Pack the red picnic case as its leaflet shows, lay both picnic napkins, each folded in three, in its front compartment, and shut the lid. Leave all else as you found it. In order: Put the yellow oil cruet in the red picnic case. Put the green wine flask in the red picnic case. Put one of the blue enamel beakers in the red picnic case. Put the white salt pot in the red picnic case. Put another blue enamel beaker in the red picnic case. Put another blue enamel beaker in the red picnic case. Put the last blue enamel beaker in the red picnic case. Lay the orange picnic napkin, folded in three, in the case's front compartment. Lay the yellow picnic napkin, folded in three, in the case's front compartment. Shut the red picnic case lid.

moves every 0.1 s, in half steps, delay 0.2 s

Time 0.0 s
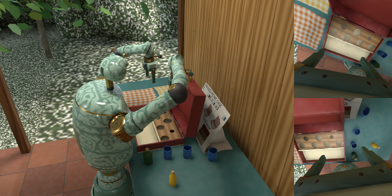C531 R531698573499600499535499406110e526649501 L493703645499600499535500406110e435669683

hold
B498498496
B491494484
R499498496 L499498496 B483488469
B475483455
B469479444
B464477436
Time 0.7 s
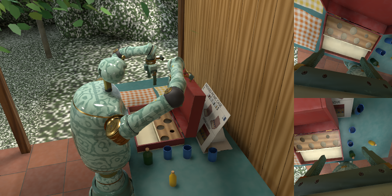C531 R530699565499600499530499405110e521649492 L496704639499600499530499405110e439669679

B462476433
B462475432
B463476435
B468479443
B475483454
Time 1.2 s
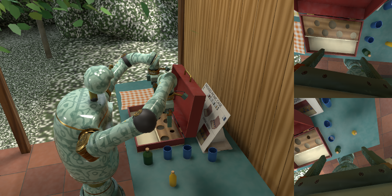C531 R515698520499600499507499400110e490649452 L500703600499600500506500400110e456669653

B482488468
B491494483
hold
hold
hold
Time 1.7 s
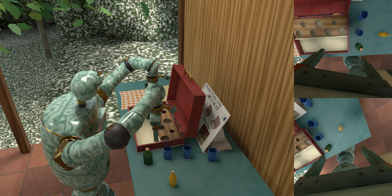C531 R501698494499600500491500400110e466649432 L498703576499600500491500400110e462669635

hold
hold
hold
R501502501500500500496 L499502499
R504516499 L495514486500504500500
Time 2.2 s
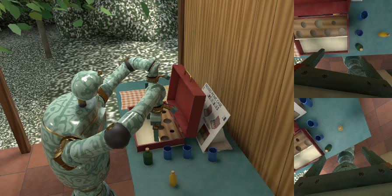C531 R501698495499600499491499400110e466649432 L498703576499600500491500400110e462669635

R511534497500500500491 L489530471500512500492
R521562496 L484552452500518500500
R530584499500498500491 L478568436500524500495
R534594498 L475576427500526500500
R534594495501500499490 L475578427499526499494
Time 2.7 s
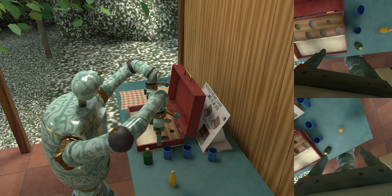C531 R505709495499600499492499400088e469653432 L496712568499600500481500402097e466672633

R534596495 L473578429499526499500
R534596498500498497492 L473578429499528499495
R531596498 L475580427499526499500e548558443
R530598497500500497496 L475584430500524500500e544566442
R524598496 L480590444500520500500e531570451
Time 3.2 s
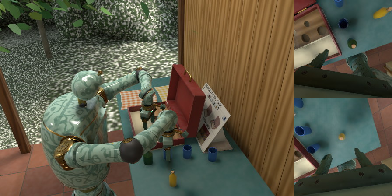C531 R514736494499600499493499400070e476668433 L489734548500600500457500410087e479682622

R516592499501500499500 L484594460499516499500e516574465
R508574500 L491578479e505564482
R503548500 L496552493499504499497e497546494
R500522500 L499528499
R497506500
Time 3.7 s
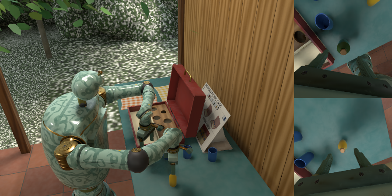C531 R519759494500600500493500400066e480683435 L485756537500600500445500417087e487700609

hold
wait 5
R499498499 L497498500
hold
hold
R499498501
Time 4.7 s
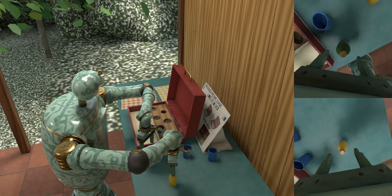C531 R519761494500600500493500400066e481685435 L485759537500600500444500417084e486703609

hold
R499502501 L500500500
R500516500 L500512500
R500536500 L499526499
R499554501 L499542499
R500564503 L500554500
R500558503 L500558500
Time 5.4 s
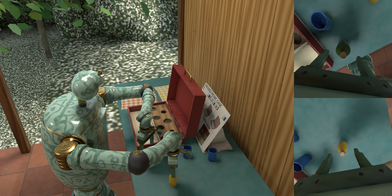C531 R519765494500600500493500400066e481687436 L485761537500600500444500417084e486705609

R499544501500500500460 L500556500
R499524501500500500460 L497546500500500500500
R499508501500500500460 L497532500500500500460
R500500500501500499490 L500516500500500500460
R500500500501500499490 L500504500500500500460
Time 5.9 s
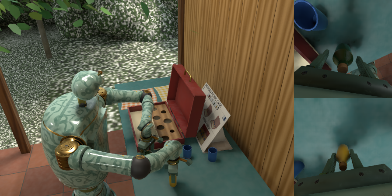C531 R519778494499600500493500400039e482695438 L485776537500600500444500417084e483716609

R500500500500500500490 L500502500500500500490
L500502500500500500490
L500502500500500500490
R500498500
R500484500
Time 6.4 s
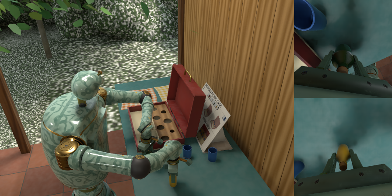C531 R519778494499600500493500400039e482695438 L485778537500600500444500417057e483717608

R499466499 L500500500
R496438496500506500500 L500484500
R493416490500516500500 L500464503500498500500
R489408483500524500500 L504434513499492499500
R485412478500530500500 L509416530499488499500e498444532
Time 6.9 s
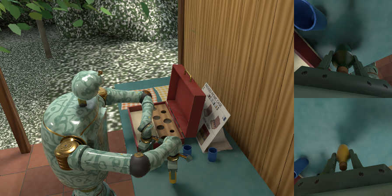C531 R518768494500600500489500401039e481691436 L485776537500600500444500417057e483716609

R488434481500528500500 L518426554500478500500e483450552
R492458488500520500500 L529448577501468501500
R494480494499510501500 L535474589501464501500
R497492497 L536490596500460500500
L537496597500460500500
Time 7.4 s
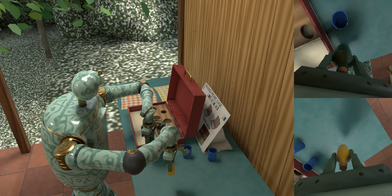C531 R516751489501600500468500405039e478679429 L490759550500600500462500408057e480703620

L536498596500462500500
L536500596500460500500
L536500596501460499500
L536500596501460499500
L534500594500462500500
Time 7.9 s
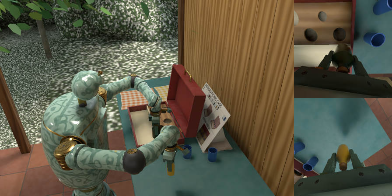C531 R516751489500600500467500405039e478678429 L501760577500600499499499400057e464700638

L534498594500462500500
L536498593501462499500
L536500596501460499500
L536500596501460499500
L534498591501462499500
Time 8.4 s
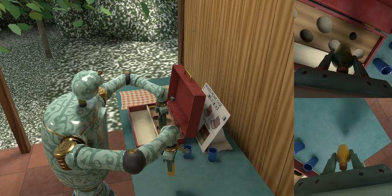C531 R516751489500600500467500405039e478678429 L511760603500600500536500407057e453698645

L533498587500464500500
L527498569500472500500
L517498544501482499500
L508498520501490499500
hold
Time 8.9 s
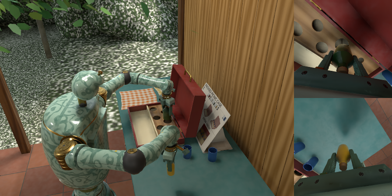C531 R516751489500600499467499405039e478678429 L520761626500600499564500423057e450698647

hold
hold
L497496500
R500494500500504500500 L497504500
R499484501500510500500 L497520500
R497472500500520500500 L497532500
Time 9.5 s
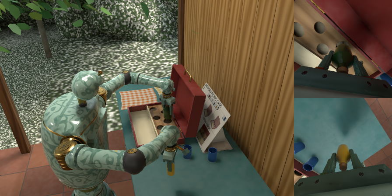C531 R516751489500600499467499405039e478678429 L520761628500600500566500425057e450698647

R499458499501530499500 L497536500
R499458499501530501500 L497536500
R497466500501524501500 L497534500
R497480500500514500500 L499530499
L500526500
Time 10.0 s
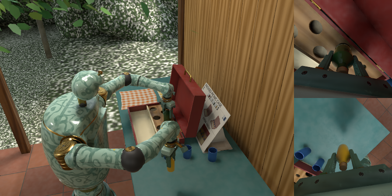C531 R516744489500600500451500413039e477675429 L520769628500600499566500425057e451700646

L499516499
hold
L497500500500500500515
L499500501500500500500
hold
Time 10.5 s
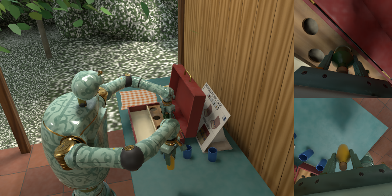C531 R516741489500600500444500417039e476673429 L520776628500600500566500425057e452702645

hold
L499490499
L499476499
L499454499
L499428496
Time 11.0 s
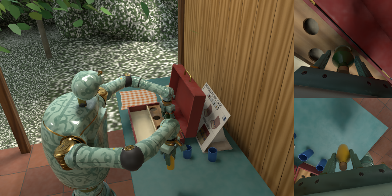C531 R516741489500600500444500417039e476673429 L520775628500600500566500425072e452702645

L503418483
L509420461
L516436438500500500504
L520456423
L521468414501500501503
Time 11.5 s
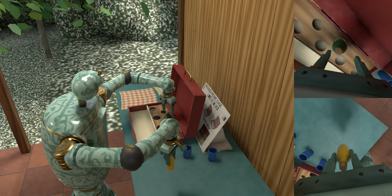C531 R516741489500600500444500417039e476673429 L521756622500600500566500425073e452698646

L521472414e549488467
L517476428e543484470
L513482447
L506490469
hold
